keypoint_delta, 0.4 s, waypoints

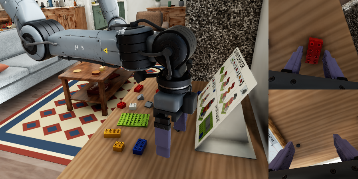R 71 308 407, 0 100 0, 50 0 86, 94. L 251 483 1152, 0 100 0, 85 0 52, 49. Base. Camera 1266, -2 41 91, 100 5 0

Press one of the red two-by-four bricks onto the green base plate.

R500500501 L500514500466500479534500521 B500500500
